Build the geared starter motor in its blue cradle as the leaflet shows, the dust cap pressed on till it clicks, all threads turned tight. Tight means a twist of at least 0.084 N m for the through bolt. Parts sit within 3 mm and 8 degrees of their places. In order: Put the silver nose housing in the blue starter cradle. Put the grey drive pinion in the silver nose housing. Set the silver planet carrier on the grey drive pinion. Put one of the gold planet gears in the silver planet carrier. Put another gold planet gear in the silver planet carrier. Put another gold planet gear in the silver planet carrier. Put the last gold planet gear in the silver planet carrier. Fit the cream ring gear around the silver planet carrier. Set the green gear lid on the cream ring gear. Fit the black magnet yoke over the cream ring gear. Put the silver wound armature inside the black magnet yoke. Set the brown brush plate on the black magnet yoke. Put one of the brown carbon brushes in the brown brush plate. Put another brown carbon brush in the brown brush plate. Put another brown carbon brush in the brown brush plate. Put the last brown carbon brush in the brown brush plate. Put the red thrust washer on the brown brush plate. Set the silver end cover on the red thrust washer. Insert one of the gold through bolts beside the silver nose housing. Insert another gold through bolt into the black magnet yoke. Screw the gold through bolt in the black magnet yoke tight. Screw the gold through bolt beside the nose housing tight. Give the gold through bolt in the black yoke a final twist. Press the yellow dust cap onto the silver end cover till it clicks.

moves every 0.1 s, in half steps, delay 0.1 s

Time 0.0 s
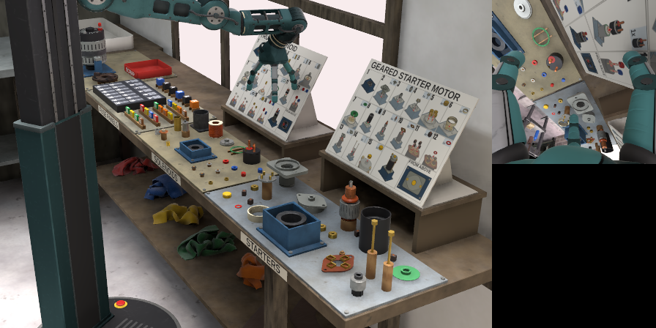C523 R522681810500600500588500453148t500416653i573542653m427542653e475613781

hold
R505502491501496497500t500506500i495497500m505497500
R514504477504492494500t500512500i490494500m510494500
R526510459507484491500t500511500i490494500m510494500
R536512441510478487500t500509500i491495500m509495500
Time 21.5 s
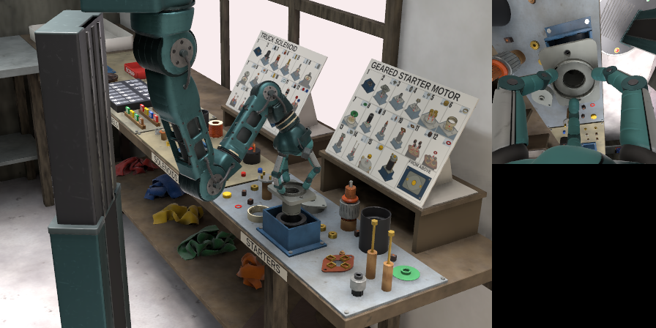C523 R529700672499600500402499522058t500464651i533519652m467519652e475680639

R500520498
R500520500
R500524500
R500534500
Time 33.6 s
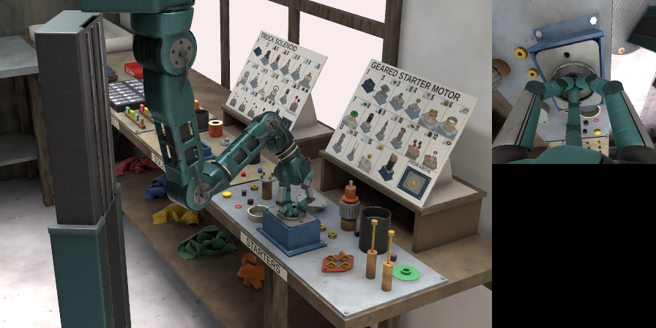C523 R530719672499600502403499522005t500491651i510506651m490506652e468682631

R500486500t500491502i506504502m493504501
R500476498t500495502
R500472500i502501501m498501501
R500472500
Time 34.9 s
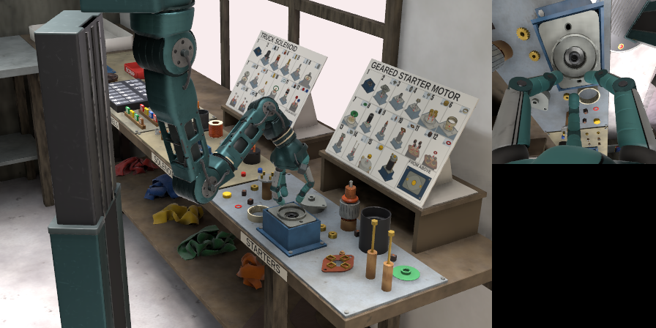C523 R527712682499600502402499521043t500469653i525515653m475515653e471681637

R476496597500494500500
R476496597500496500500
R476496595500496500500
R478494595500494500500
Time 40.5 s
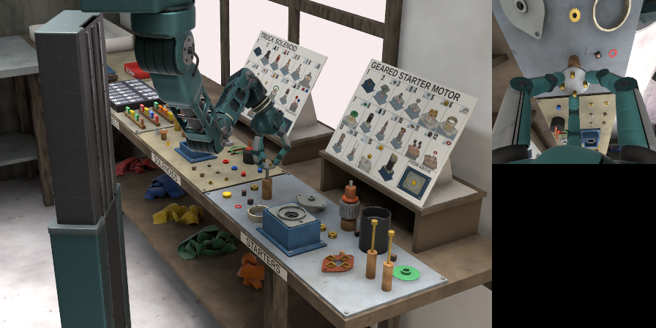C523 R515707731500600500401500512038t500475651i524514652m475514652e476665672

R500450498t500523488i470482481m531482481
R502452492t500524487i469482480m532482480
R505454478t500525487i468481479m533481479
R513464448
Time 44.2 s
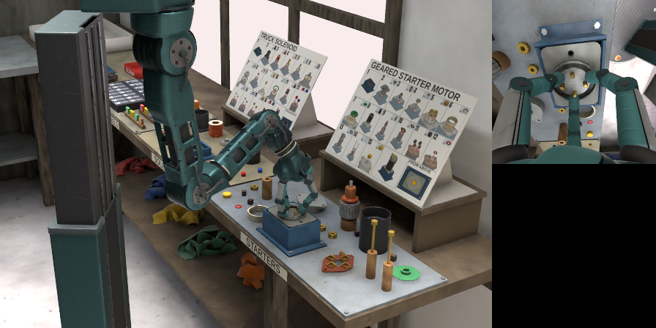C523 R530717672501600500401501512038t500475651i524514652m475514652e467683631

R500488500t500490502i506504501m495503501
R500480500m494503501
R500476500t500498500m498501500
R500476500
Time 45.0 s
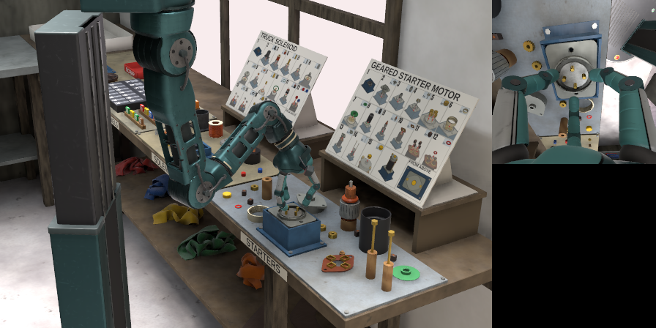C523 R530711671501600499401501512051t500466652i529517652m471517652e469682633

Rt500498501i502501501m498501501
Rt500486504i512507504m487507504
Rt500470504i528516504m472516504
Rt500461500i537521500m463521500
Rt500467497i531518497m469518497
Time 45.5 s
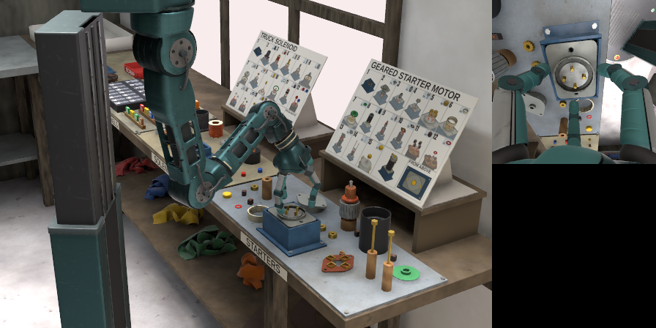C523 R530711672501600499401501512095t500444657i548528657m452528657e469682633

Rt500479496m481511496
Rt500489497
hold
Ri501501499
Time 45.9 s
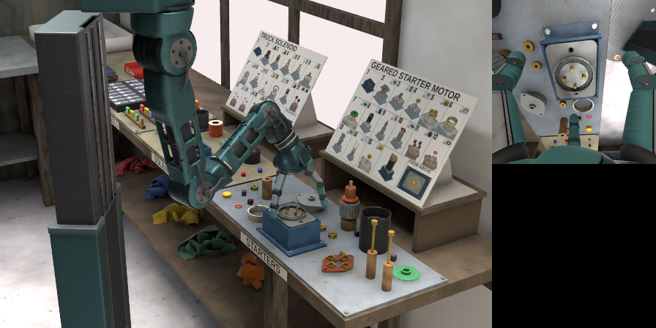C523 R530711672501600499401501512148t500416652i572542653m427542653e469682633

Rt500501500
R502500504502504500500i500500499m501499500
R506500512504510500500
R512500520506516500500
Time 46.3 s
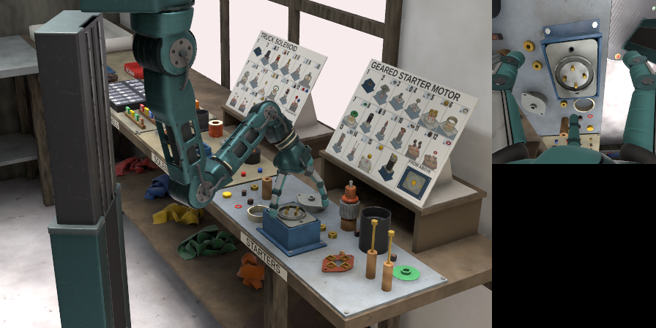C523 R530711672501600501401501514148t500416652i572542652m428542653e469682633

R513500524510524500500
R515500526512530500500
R515500528514532502500
R513500526514534502500
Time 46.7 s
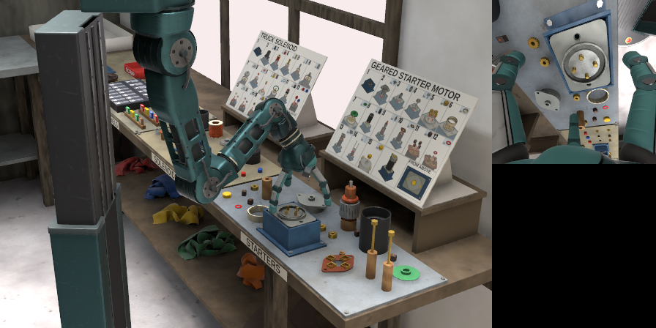C523 R533711678501600508406498533148t500416652i572542652m428541653e473681636

R513500524514534502500
R513500524514532504500
R513502522514532506500
R513504522514532506500
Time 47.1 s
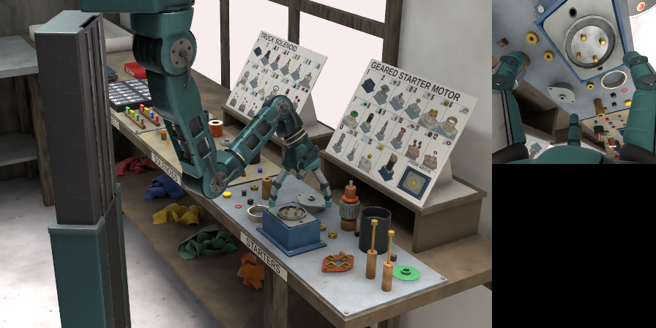C523 R536711684502598518417491555148t500416652i572542652m428541653e477680640

R513506522516532506500
R511508524516532508500
R513510524514532508500
R513512522514532508500
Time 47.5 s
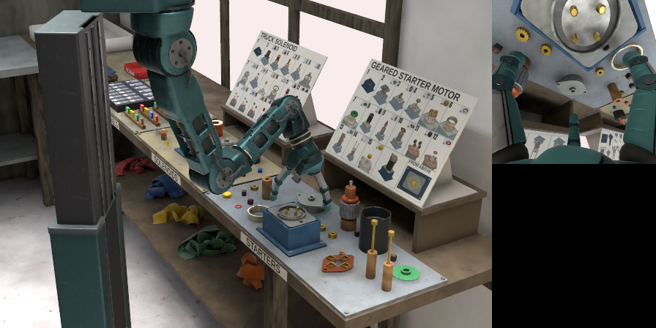C523 R539713689502596529434479572148t500416652i572542652m428541653e481678643

R513516522514530510500
R510520518512526510500
R506520512508518506500
R502514504506510504500
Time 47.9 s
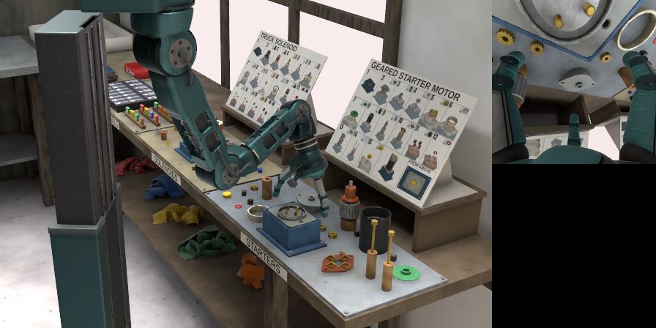C523 R542717694503593537453468582148t500416652i572542652m428541653e484676645

R500506500
hold
hold
R500512498
R498526494
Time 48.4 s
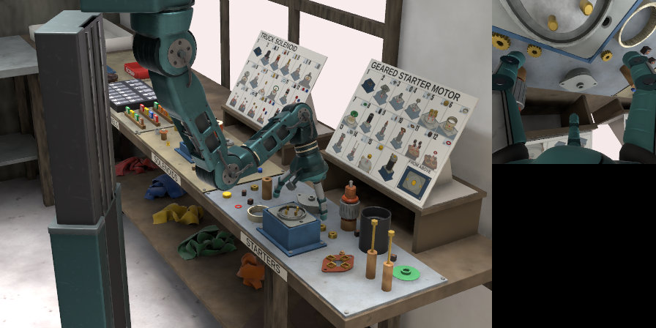C523 R542718694502592539455466583148t500416652i572542652m428541653e484676645

R498536494
R500536498
R500530498
R500522498
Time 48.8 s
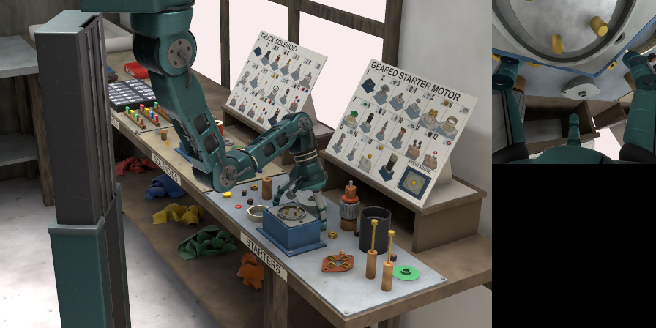C523 R542725694502592539455466583148t500416652i572542652m428541653e483677643

R500512500
hold
hold
hold
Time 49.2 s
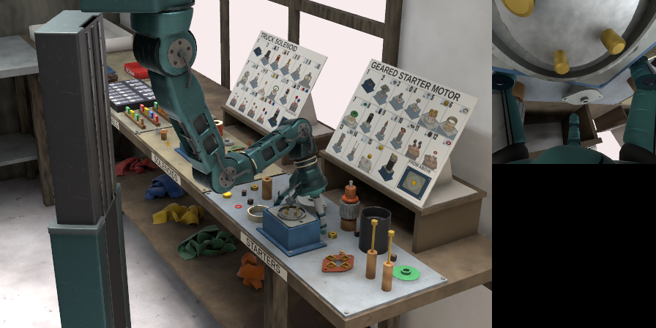C523 R542728693502592539455466583148t500416652i572542652m428541653e482677643

R500500510
R500500518
R499498524
R499498528
R499500530
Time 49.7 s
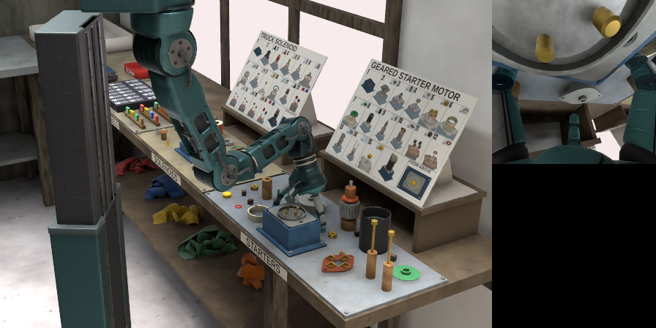C523 R541728697502592539455466583148t500416652i572542652m428541653e483677645

R499500528
R499500526
R500500520
R500498512
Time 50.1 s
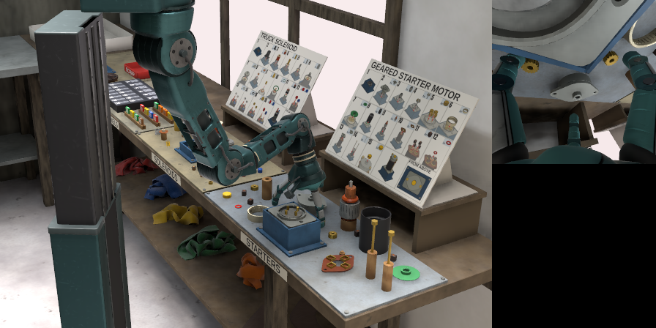C523 R541728703502592539455466583148t500416652i572542652m428541653e485675649

hold
hold
hold
R500492500t500506500i494497500m504498499
R500480500t500512500i489494500m509495499
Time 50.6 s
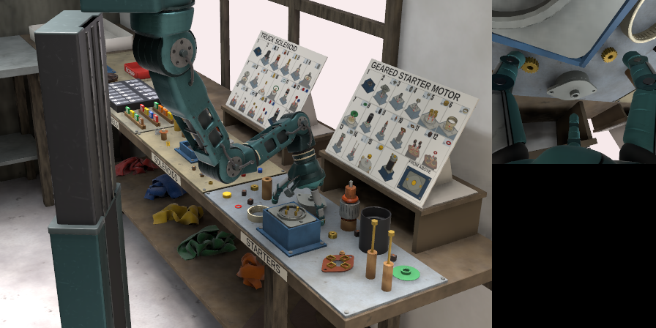C523 R541728705502592539455466583148t500416652i572542652m428541653e486674650

R500468500498498498500t500512500i489494500m509495499
R500460498496492496500t500509500i489494500m510494500
R498456498496486494500t500506500i489494500m511494500
R498458494494482494500t500505500i489494500m511494500
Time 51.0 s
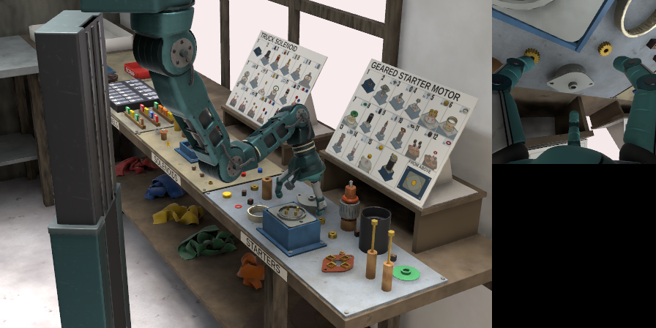C523 R541721704503593538452468582124t500430652i560535652m439535652e486674651

R498462490492480494500t500505500i489494500m511494500
R500464488492478494500t500507500i489494500m511494500
R496470482492478494500t500508500i489494500m511494500
R497476478492480492500t500509500i489494496m511494498
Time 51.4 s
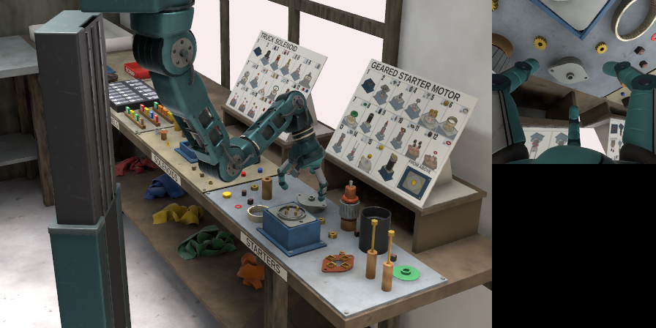C523 R541712702502594533439475575098t500437653i546527652m452528652e486674651

R497482474492478494500t500509500i490494492m510494494
R497486474492478494500t500509500i490494487m510494489
R497492472492478494500t500509500i490494488m511494486
R497498470492478494500t500512494i490494492m510494490
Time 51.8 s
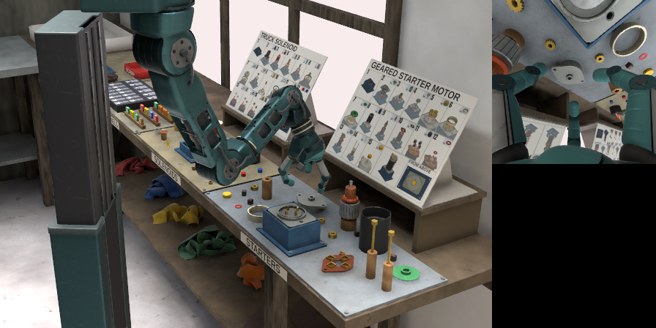C523 R540708697502596528426483565069t500448653i532519644m466520646e484675649

R497500470492478496500t500512490i491495497m509495495
R499500472492478496500t500511487i495497499m508496499
R503498472492478496500t500512490i496498500m505497500
R505500472492478496500t500510494
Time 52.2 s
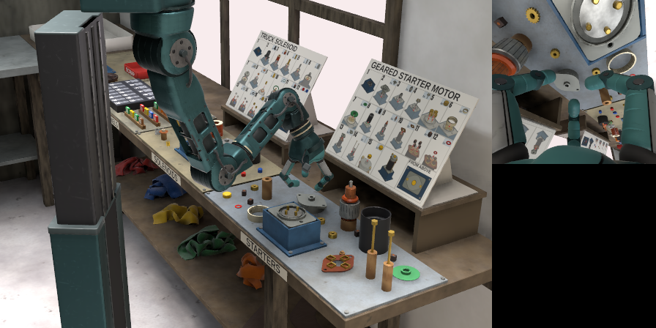C523 R540708690502597522416489552042t500464643i522513637m478513637e481677645

R509500474494478496500t500508497i498499500
R513500474494478496500t500506499
R515500474492478496500t500499501m501499500
R519500478492478496500t500503500
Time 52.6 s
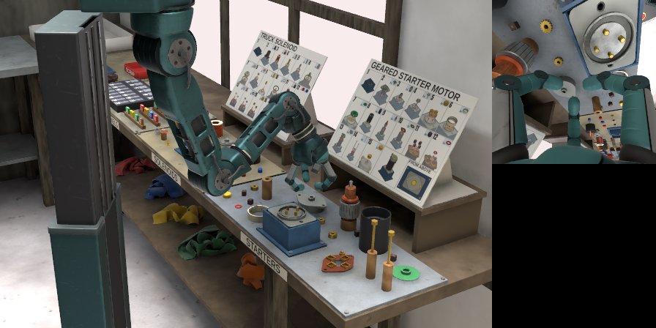C523 R541708684501598517408494538031t500475637i520511637m480511637e480679641

R522500481492478498500
R524500483492478498500
R526500485492478498500
R528502487494478498500m499500500
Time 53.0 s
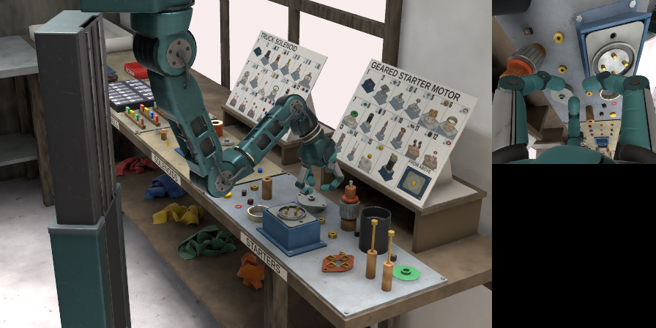C523 R546708679501599511402498522028t500477637i519511637m481511637e481678640

R530504485494478498500
R528508485492478498500
R528514487492478498500
R526520489494478500500
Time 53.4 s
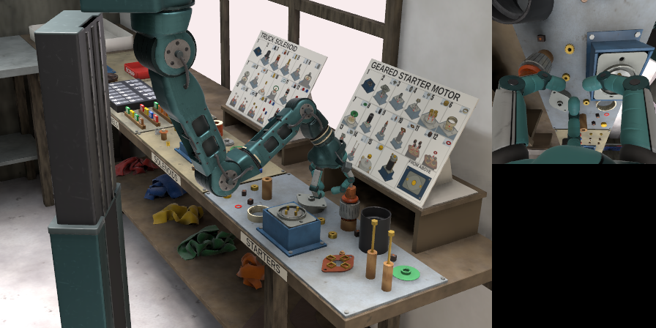C523 R552709676500600506400500505028t500478637i519511637m481511637e484678640

R520526490494480500500
R512530494496484498500
R504526496496488498500
R500518498498492500500
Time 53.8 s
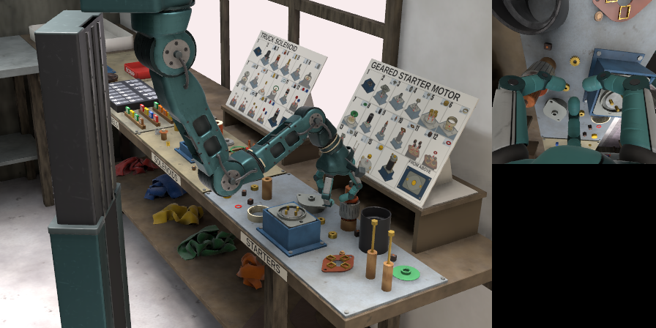C523 R557714674500600501401500490028t500478637i519511637m481511637e486677639

R500508500500496500500
hold
hold
hold
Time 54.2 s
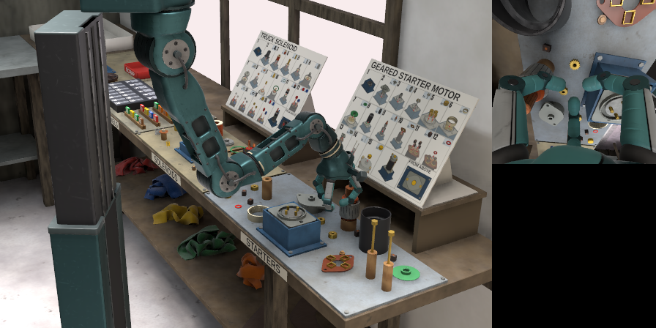C523 R557717674500600500401500486028t500478637i519511637m481511637e485678638

Rt500502503i498499501m502499501
hold
Rt500502503i498499501m502499501
Rt500503502i498499501m502499501
Rt500504502i498499501m502499501
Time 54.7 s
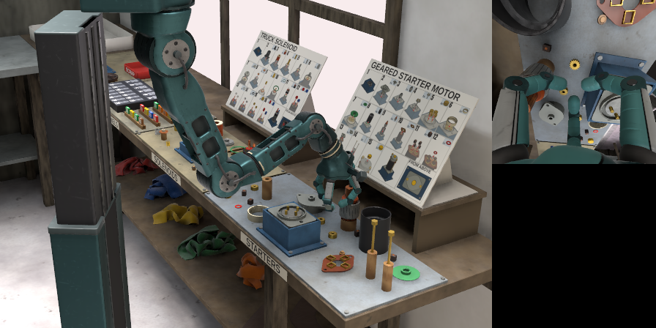C523 R557717674500600500401500486024t500480640i518510638m482510638e485678638

Rt500504501i498499501m502499501
Rt500505500i498499501m502499501
Ri498499501m502499501
Ri498499501m502499501
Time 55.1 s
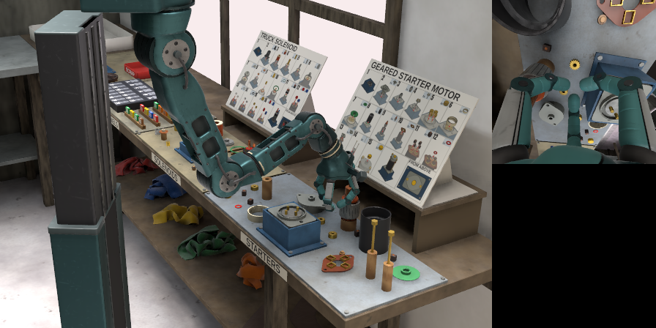C523 R557717674500600500401500486017t500485641i515509639m484509639e485678638

Rt500500501i498499501m502499501
Ri498499501m502499501
Ri498499501m502499501
R500502500t500500501i497499501m503499501
R502514496
R502530494i498499501m502499501
